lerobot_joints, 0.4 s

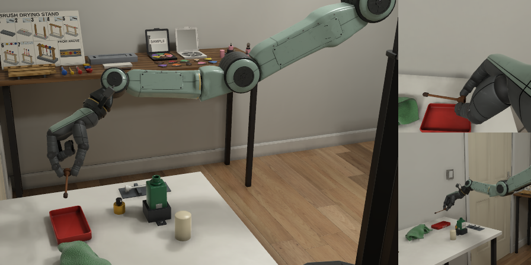R joints -4 56 37 32 -55 5, 897 206 136, -2 57 -82, 100 3 0, 5, tips 20 38 148, 21 72 150, 8 54 75, -14 52 68. Torso joints 591. Camera 720 1358 685, -12 -92 -37, -99 12 2
{"j1.pos": -4.5, "j2.pos": 56.1, "j3.pos": 37.4, "j4.pos": 31.9, "j5.pos": -54.6, "j6.pos": 5.0, "grip.pos": 5, "thumb_x.pos": 19.7, "thumb_y.pos": 38.3, "thumb_z.pos": 148.2, "index_x.pos": 21.2, "index_y.pos": 71.6, "index_z.pos": 150.0, "middle_x.pos": 8.4, "middle_y.pos": 54.1, "middle_z.pos": 75.3, "ring_x.pos": -14.2, "ring_y.pos": 51.7, "ring_z.pos": 67.7, "t1.pos": 590.5}

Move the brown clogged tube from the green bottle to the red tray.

{"j1.pos": -4.5, "j2.pos": 56.0, "j3.pos": 38.6, "j4.pos": 31.5, "j5.pos": -55.4, "j6.pos": 5.7, "grip.pos": 0, "thumb_x.pos": 21.0, "thumb_y.pos": 50.3, "thumb_z.pos": 144.8, "index_x.pos": 23.2, "index_y.pos": 58.0, "index_z.pos": 145.1, "middle_x.pos": 8.3, "middle_y.pos": 53.6, "middle_z.pos": 76.0, "ring_x.pos": -14.3, "ring_y.pos": 51.7, "ring_z.pos": 67.7, "t1.pos": 548.3}
